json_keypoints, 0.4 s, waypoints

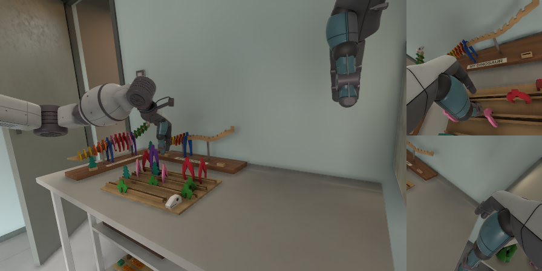R 518 -620 326, 0 0 -100, 100 0 0, 119, tips 21 -14 152, 30 130 154, 6 130 155. L 722 -35 140, 0 0 -100, -92 -39 0, 14, tips 21 -33 153, 23 -82 155, 9 -54 93. Base. Camera 90 -601 338, 84 51 -18, 51 -86 -6
{"right": {"points": [517.7, -620.0, 446.4, 448.2, -619.9, 326.4, 587.2, -619.9, 326.5], "thumb": [21.3, -13.6, 151.9], "index": [30.0, 129.6, 153.6], "middle": [5.7, 130.2, 154.5]}, "left": {"points": [721.5, -34.9, 260.4, 706.1, -41.3, 140.3, 737.9, -27.9, 140.4], "thumb": [21.4, -33.4, 153.2], "index": [22.9, -82.3, 154.6], "middle": [8.6, -54.4, 92.6]}, "base": [0.0, 0.0, 0.000]}

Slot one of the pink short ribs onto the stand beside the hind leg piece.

{"right": {"points": [517.6, -619.9, 446.4, 448.2, -619.8, 326.4, 587.2, -619.9, 326.5]}, "left": {"points": [700.5, -41.0, 231.4, 684.4, -46.9, 111.4, 715.6, -32.5, 111.4], "thumb": [21.2, -32.8, 153.2], "index": [22.5, -82.0, 154.5], "middle": [8.6, -54.6, 92.5]}}
